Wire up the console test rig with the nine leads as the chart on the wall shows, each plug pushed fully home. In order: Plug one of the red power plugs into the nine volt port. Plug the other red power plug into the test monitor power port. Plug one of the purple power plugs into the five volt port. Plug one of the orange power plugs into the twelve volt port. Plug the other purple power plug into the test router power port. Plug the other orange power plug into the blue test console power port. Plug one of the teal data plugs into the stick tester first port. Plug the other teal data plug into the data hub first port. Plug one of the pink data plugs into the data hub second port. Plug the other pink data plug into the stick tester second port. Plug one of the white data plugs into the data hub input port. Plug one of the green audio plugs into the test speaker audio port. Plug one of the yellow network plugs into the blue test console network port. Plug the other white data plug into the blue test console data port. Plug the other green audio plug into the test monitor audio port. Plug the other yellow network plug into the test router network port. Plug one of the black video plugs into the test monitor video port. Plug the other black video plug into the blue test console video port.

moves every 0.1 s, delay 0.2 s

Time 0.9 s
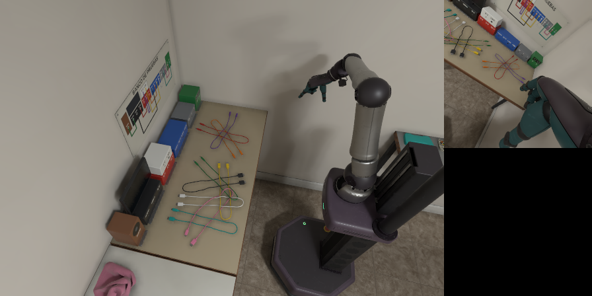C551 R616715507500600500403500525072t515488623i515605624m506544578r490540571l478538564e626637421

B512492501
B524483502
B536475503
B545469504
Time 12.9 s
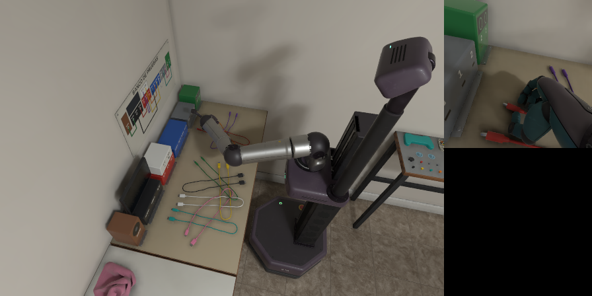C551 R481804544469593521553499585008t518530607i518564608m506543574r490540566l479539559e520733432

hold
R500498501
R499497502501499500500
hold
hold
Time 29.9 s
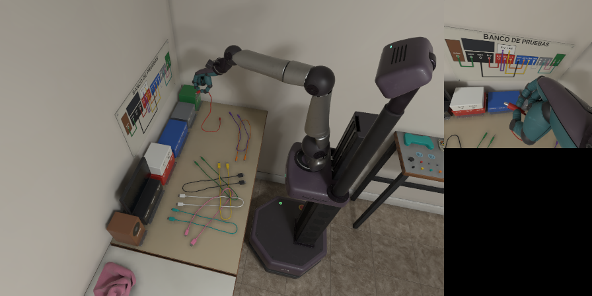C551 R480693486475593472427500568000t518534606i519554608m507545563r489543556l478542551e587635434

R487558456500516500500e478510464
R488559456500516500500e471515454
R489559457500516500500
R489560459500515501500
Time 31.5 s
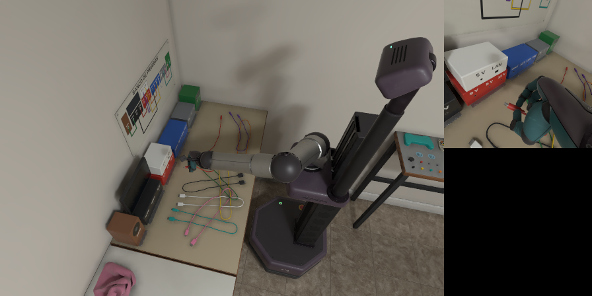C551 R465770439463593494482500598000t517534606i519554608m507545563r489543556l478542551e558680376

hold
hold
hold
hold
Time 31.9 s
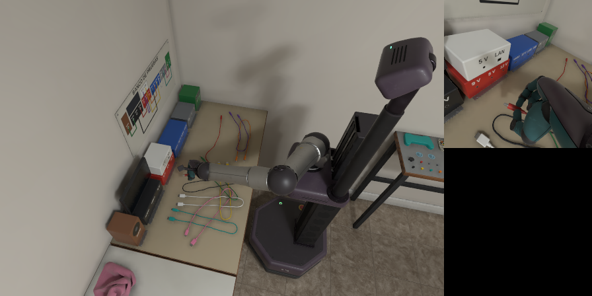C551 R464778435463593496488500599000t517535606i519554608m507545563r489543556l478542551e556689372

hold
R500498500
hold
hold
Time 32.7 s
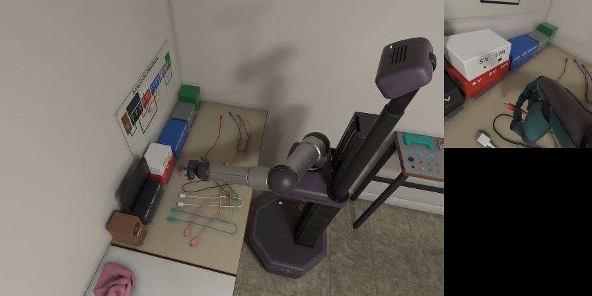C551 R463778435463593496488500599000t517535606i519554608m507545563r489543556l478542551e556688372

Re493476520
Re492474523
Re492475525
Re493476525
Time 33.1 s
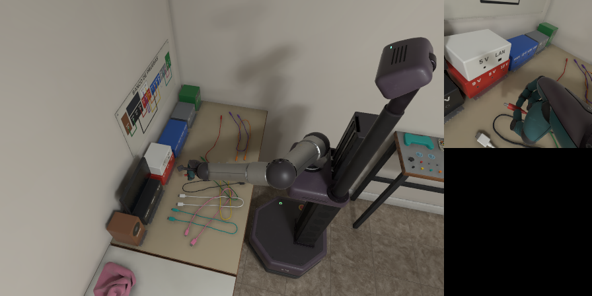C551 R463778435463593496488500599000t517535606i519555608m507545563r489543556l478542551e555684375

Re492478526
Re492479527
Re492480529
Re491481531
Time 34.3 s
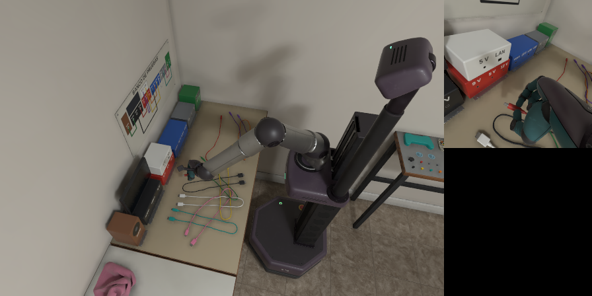C551 R464778435464593496488500599000t517534607i519555608m507545563r489543556l478542551e547665405

hold
hold
hold
R499493501
R496490502500501500500
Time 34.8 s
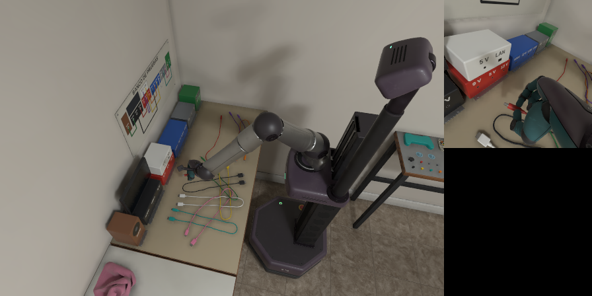C551 R463778435463593496488500599000t517534607i519555608m507545563r489543556l478542551e545664410

R489499503500505501500
R483516504499509501500
R477532505500515500500
R474540506500519500500
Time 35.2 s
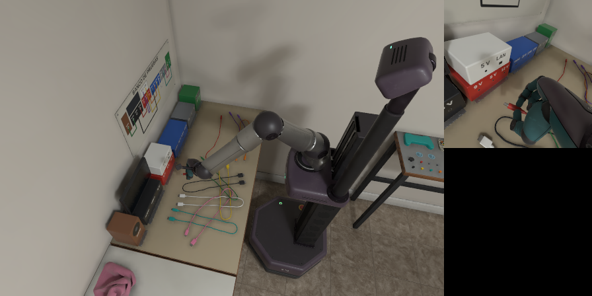C551 R461777435463593497490500600000t517534607i519555608m507545563r489543556l478542551e545663411

R471540507500521501500
R470536507500521501500
R470526508499516501500t501507497i502492494e472550511
R472516507499510500500
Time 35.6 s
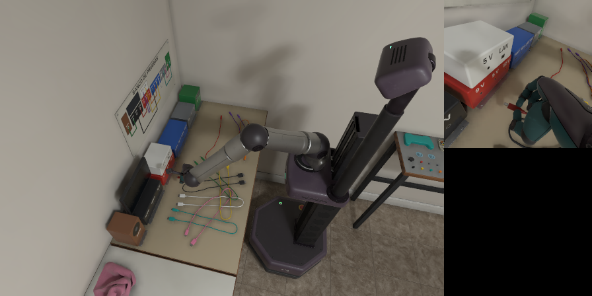C551 R452789437463593504510500599000t517534607i519555608m507545563r489543556l478542551e535677410

R481507506
R490502503
hold
R500499501500500501500
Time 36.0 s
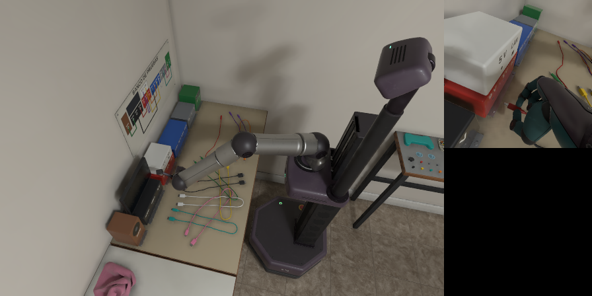C551 R444795439464593508522500598000t517534607i519554608m507545563r489543556l478542551e528691413

hold
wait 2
R497499502500500498500
R493500503499500495500
R489500505499501494500
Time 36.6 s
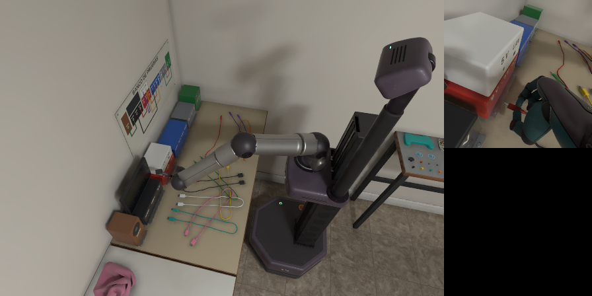C551 R443795439463593508522500598000t517534607i519554608m507545563r489543556l478542551e527692413

R488500505498501494500
R490500505
R493499503
R496499503
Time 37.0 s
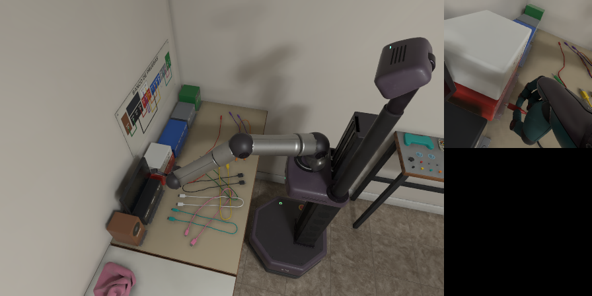C551 R440795440469595507523500597000t518534607i519554608m507545563r489543556l478542551e525696416

R497499502
hold
hold
hold
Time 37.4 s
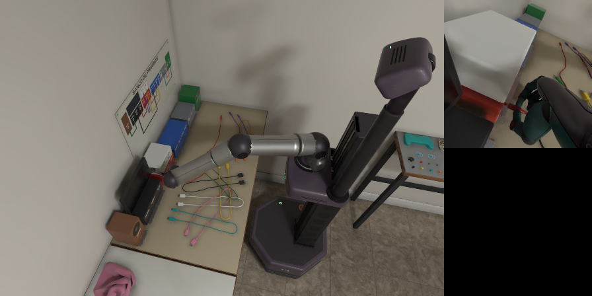C551 R438795441470595507523500597000t517534607i519554608m507545563r489543556l478542551e524699418

hold
hold
hold
Rt503515492i503486490m500499501r500500501l501499501
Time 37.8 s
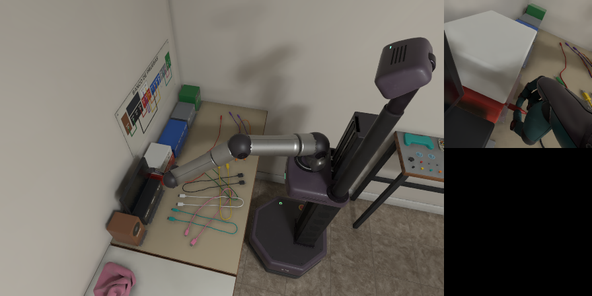C551 R438795441470595507523500597000t517534607i519554608m507545563r489543556l478542551e524699418

R500499501t504525483i505478481
R499499501t506529478i507474476
R498499502500501500500t506529477
Rt505530476i507473475m500501499r500501499l500501500
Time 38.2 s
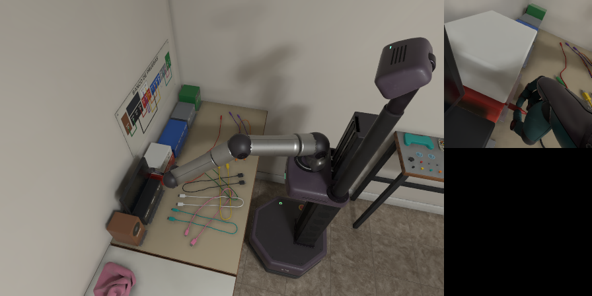C551 R438795441470595507523500597000t517535607i519554608m507544564r490542557l478541552e524699418

R497498503t505530477l500501499
R496498503500502500500
R495498503
R495499503500502501500
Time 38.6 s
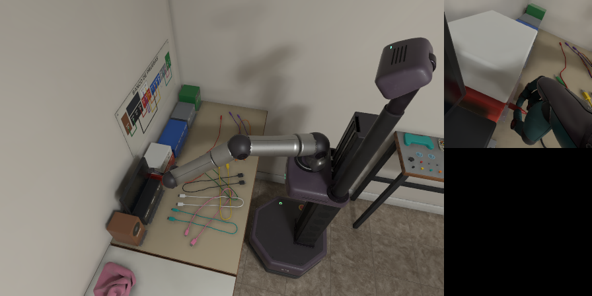C551 R437795441470595507524500597000t517536607i519555608m507545563r490543556l478542551e524700418

R495498504500502501500
R494498504
R493497504
R493497504500501500500
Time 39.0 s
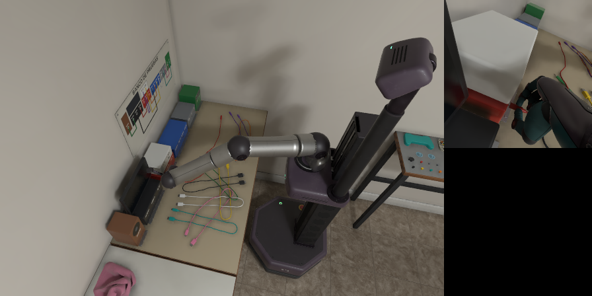C551 R436796441470595508526500597000t516537606i519555609m507545563r490543556l478542551e523702418

R492497504i508471473
R494498504500502500500
hold
hold
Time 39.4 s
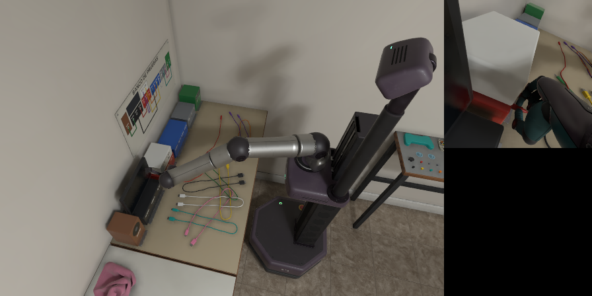C551 R435796441471595508527500596000t515537606i519555609m507545563r490543556l478542551e523705419

hold
hold
R499498502500497501500
R502499500500495501500t506522484i506476481
R503499500500495501500t502508495i502491495
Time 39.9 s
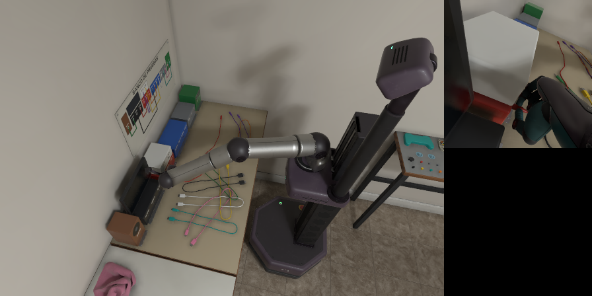C551 R435796441471595508528500596000t515537606i518556609m507545563r490543556l478542551e522706419

Rt500499500i500501500
Rt499497500i499503500
R501499500500499500500t499495500i499505500
R501500500t501492500i499509499m500499505r500498503l500498504
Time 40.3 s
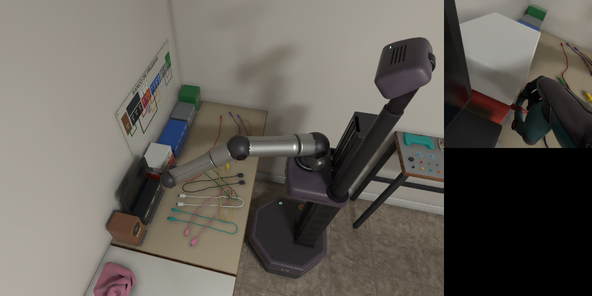C551 R435795441470595507523500597000t515536606i519556609m507545563r490543556l478542551e523702418

Rt502494500m500499506r500499503l500499503
Rt503498500i500503499m500500506r500498507l501498506
R502497500m500500506r500500504l500500503
R506488499m500499505r500500504l500500503
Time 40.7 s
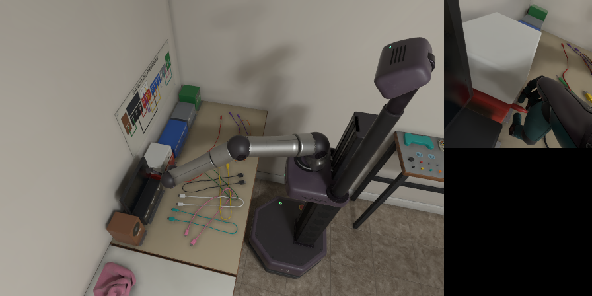C551 R435796441470595507523500597011t516528606i517565608m507544568r490542559l478541554e523702418

R510478498m500499504r500499503l501499503
R510468498r500499503l501499503
R509465499
R506473501
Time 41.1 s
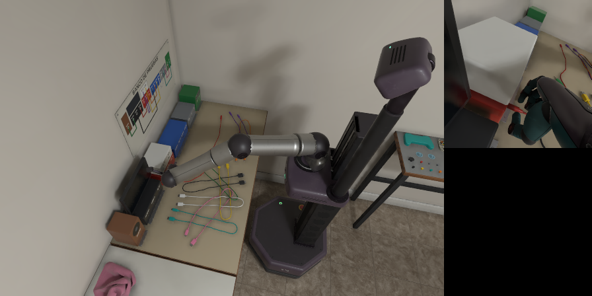C551 R437792440470595507522500597010t517529606i518564608m507543574r490541565l479539559e524699417

R504484501
hold
hold
hold
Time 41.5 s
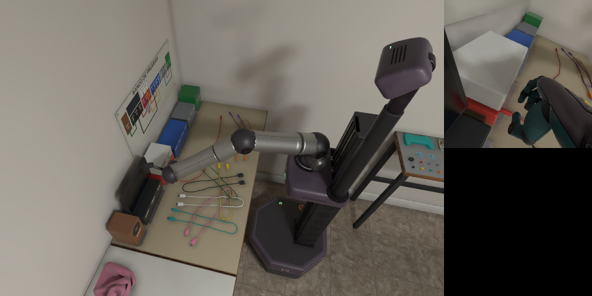C551 R438784440470595507523500597010t517529606i518564608m507543574r490540566l479539560e527691417

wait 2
R501498501e499503504
Re500505504
Re501506503
Re502508501
Re503509501
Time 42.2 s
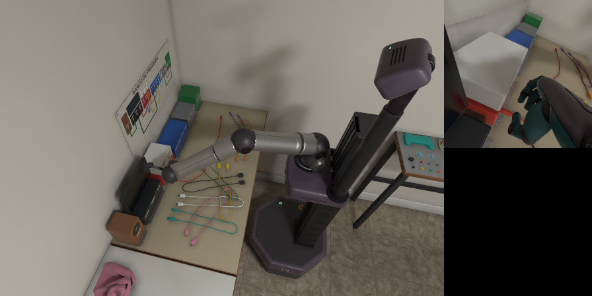C551 R438784440470595507523500597010t517529606i518564608m507543574r490540566l479539560e527691418

Re503511501
Re504512502
Re504513502
Re505514502
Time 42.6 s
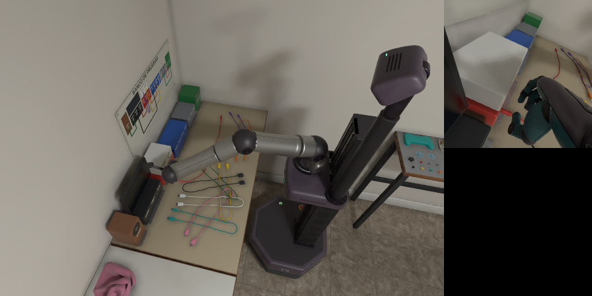C551 R438784440470595507523500597010t517529606i518564608m507543574r490540566l479539560e528693418

Re505515502
Re505517502
Re506518502
Re506518502
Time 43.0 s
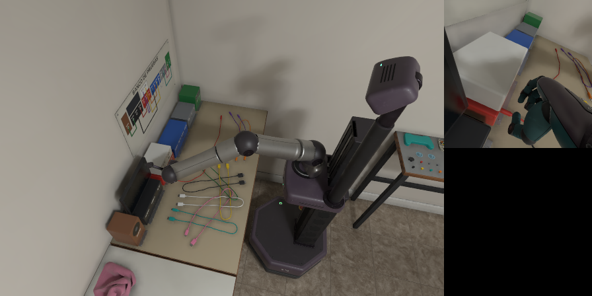C551 R438784440470595507523500597010t517529606i518564608m507543574r490540566l479539560e530697419

Re505518502
Re505518502
Re504518501
Re504518501
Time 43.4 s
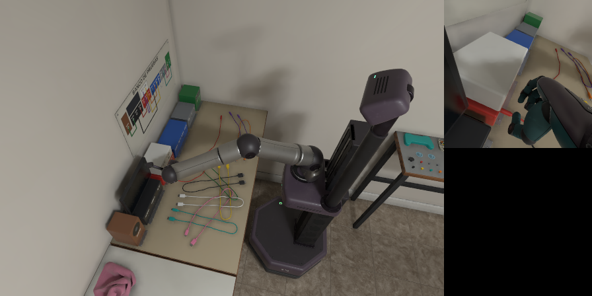C551 R438784440470595507523500597010t517529606i518564608m507543574r490540566l479539560e532702420

Re503517501
Re503515501
R501500501
Re501511501
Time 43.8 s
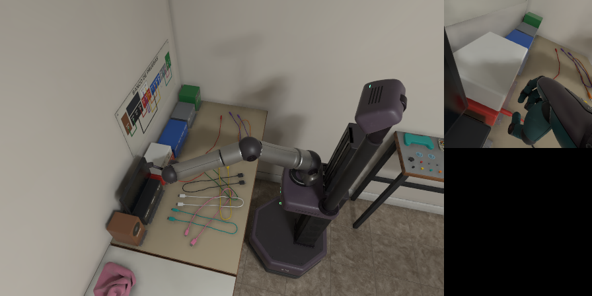C551 R438783440470595507523500597010t517529606i518564608m507543574r490540566l479539560e534707420

hold
hold
hold
hold
